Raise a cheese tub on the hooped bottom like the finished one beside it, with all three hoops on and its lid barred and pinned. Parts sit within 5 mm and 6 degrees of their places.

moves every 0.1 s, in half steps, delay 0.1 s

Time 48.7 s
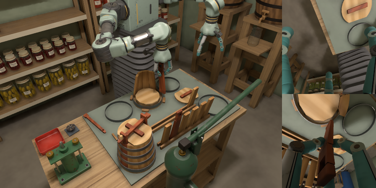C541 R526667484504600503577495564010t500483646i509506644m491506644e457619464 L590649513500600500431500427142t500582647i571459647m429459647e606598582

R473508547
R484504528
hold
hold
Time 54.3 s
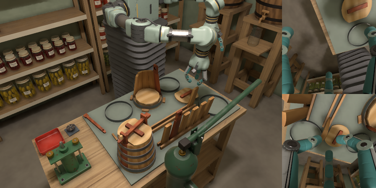C541 R567664458496600507445492583033t500475646i522512646m479512646e500603475 L591649513500600500431500427142t500582647i571459647m429459647e606598582

R507520505499492498500
hold
R498500504
hold
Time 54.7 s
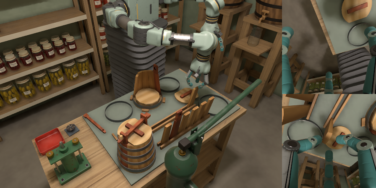C541 R568668459496600506441493581033t500475646i522512646m479512646e503606476 L590649513500600500431500427142t500582647i571459647m429459647e606598582

hold
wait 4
R495504504
R495514507501500502500
R493532508
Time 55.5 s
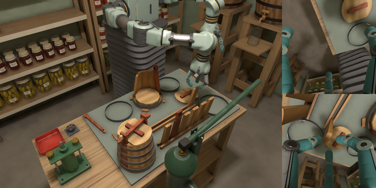C541 R568669459496600506441493581033t500475646i522512646m479512646e502607476 L590649513500600500431500427142t500582647i571459647m429459647e606598582

R493546508501502502500
R493554508
R495552507t500504500i497499500m503498500
R497538505500500500500t500511500i490495500m510494500
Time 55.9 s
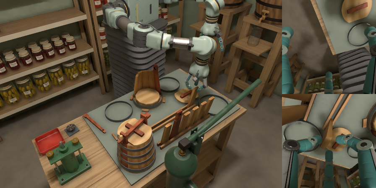C541 R567676459495600507442492581033t500475646i522512646m479512646e502611476 L591649513500600500431500427142t500582647i571459647m429459647e606598582

R497524505t500511500m510494500
Rt500505500i495497500m504497500
Rt500503498i495497497m505497497
Rt500508496i491494495m509494494
